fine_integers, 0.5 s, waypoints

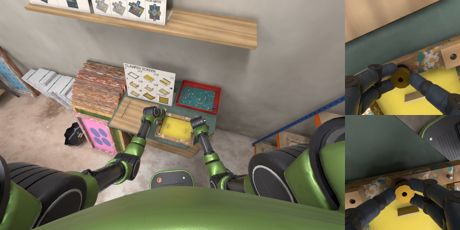R 447 -200 56, -8 5 -100, -90 42 10, 14, tips 0 -16 144, 12 16 146, -12 15 146. L 540 54 55, -4 5 -100, 66 -75 -6, 14, tips 0 16 144, 12 -16 146, -12 -15 146. Base. Head -5 62. Camera 98 -7 986, 47 -4 -88, -8 -100 0
44719,-20021,5582,16555,-26129,-1325,1391,0,-1575,14444,1152,1564,14583,-1152,1488,14602,53992,5364,5469,-28797,-10951,259,1441,0,1605,14384,1151,-1551,14585,-1152,-1541,14567,0,0,0,-811,10789

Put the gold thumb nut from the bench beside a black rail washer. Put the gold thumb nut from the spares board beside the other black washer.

44504,-20204,5582,-712,-31378,-1962,12,0,128,13743,1151,7,13907,-1151,37,14013,53793,5380,5469,-30064,6855,-342,68,0,-176,13598,1151,-73,14001,-1151,-50,13976,25,-18,8,-802,10791
